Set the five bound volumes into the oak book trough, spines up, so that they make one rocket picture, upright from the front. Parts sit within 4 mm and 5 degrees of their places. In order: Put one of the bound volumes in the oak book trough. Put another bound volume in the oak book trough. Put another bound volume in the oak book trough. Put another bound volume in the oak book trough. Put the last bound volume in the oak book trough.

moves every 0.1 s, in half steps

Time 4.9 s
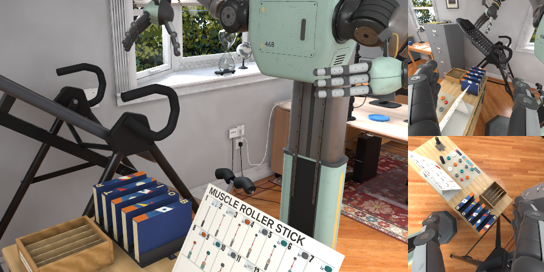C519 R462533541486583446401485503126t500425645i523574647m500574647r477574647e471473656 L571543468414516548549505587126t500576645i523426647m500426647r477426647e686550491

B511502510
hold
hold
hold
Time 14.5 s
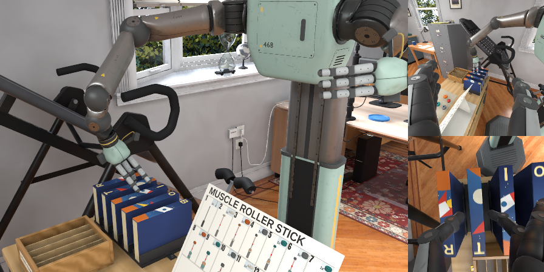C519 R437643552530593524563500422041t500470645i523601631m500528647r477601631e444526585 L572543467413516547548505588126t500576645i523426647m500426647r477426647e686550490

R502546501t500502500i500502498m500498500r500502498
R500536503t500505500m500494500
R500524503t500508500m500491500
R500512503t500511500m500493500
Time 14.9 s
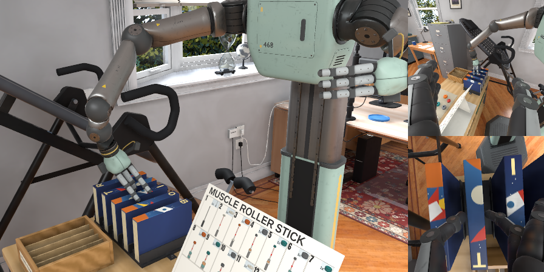C519 R437650552530592524563500422030t500475645i523600632m500522647r477600632e446532582 L572543466413516547548505588126t500576645i523426647m500426647r477426647e686550491

R502504501t500505500m500495500
Rt500501500m500497499
Rt500511496i500501499m500479492r500501499
Rt500524489i500498502m500463480r500498502
Rt500532483i500495504m500454471r500495504
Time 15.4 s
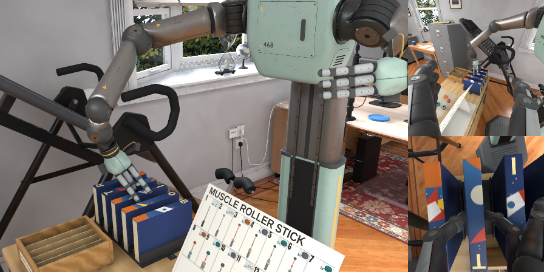C519 R437651552529593524563500422024t500478645i523598633m500519646r477598633e446533581 L572543466413516547548505588126t500576645i523426647m500426647r477426647e686550490

R500494503i500494505m500456472r500494505
R500470503t500532484i500493505m500455472r500493505
R500440503t500531484i500494504m500455471r500494505
R500406500r500495503
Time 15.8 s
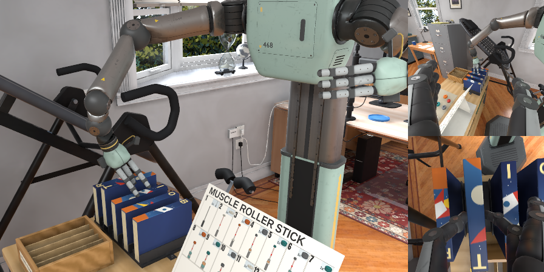C519 R437643552529593523563500422023t500479644i523590639m500519646r477592638e445529584 L571543466413516547548505588126t500576645i523426647m500426647r477426647e686550491

R502384501i500495503r500496502
R500374500i500494503r500498501
R500380500e494430522
R499402492501498498500i500495503e500434500
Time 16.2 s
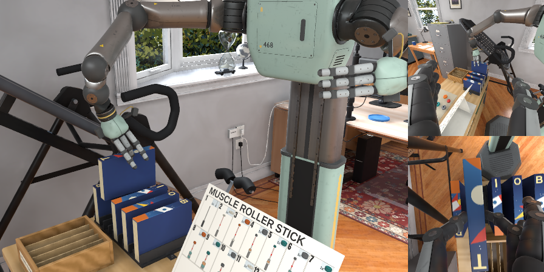C519 R437618551529593523563500422023t500479644i523584642m500519646r477584643e442514592 L572543467413516547548505588126t500576645i523426647m500426647r477426647e686550491

R499424480501494498500i500495503e506448478
R505456451501482498500e514472438
R516482421500468500500e527488399
R525496400500448500500e542498372
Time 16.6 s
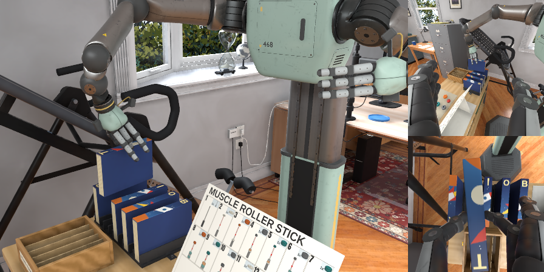C519 R439611539525593528576500435023t500479644i523580645m500519646r477584643e445507581 L571543467413516547548505588126t500576645i523426647m500426647r477426647e686550491

R527496389500430500500e559500358
R526496390500422500500e575498358
R523496401500420500500
R503494423500418500500
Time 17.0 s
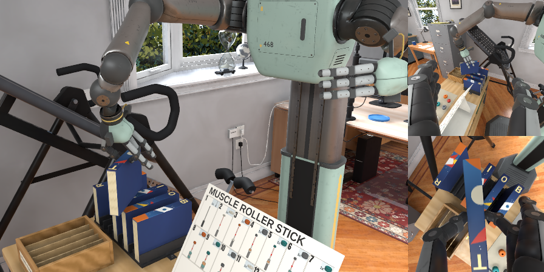C519 R443611516506592538599499488023t500479644i523580645m500519646r477584643e459506553 L572543466413515547548505588126t500576645i523426647m500426647r477426647e686550491

R483496449500418500500
R468496464497418500500
R462498470498418499500
R461496472498418499500e504500495
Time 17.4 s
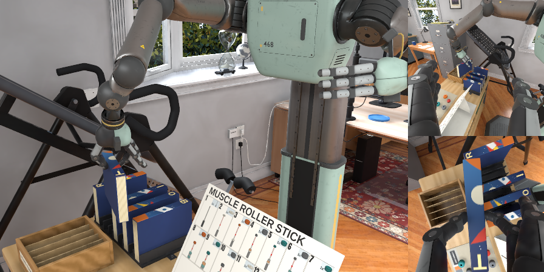C519 R436611507484593533588498548023t500479644i523580645m500519646r477584643e467504544 L572543467413516547548505588126t500576645i523426647m500426647r477426647e686550491

R462496470500416500500e488508511
R463496473499418502500e475504526
R463496473497418500500e468504533
R464496474497418503500e462506544
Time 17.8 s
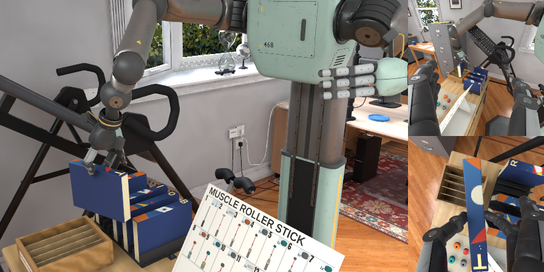C519 R427611500467593517544499590023t500479644i523580645m500519646r477584643e462505549 L572543466413515547548505588126t500576645i523426647m500426647r477426647e686550491

R464496474498418506500e456518554
R463496473496418507500e453524560
R461498474496418507500e458518561
R461496474498418509500e462518559
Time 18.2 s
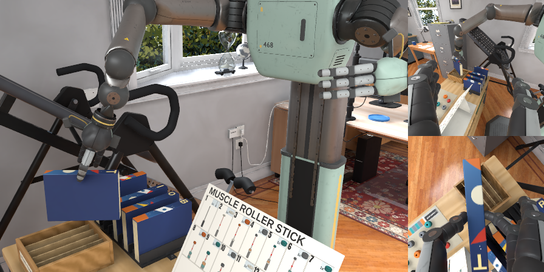C519 R418611493459591492484502599023t500479644i523580645m500519646r477584643e453508562 L572543466413516547548505588126t500576645i523426647m500426647r477426647e686550491

R463496473499420510500
R467502477499432510500e480508538
R476514482499444507500e484522531
R485538490499464504500e491538516
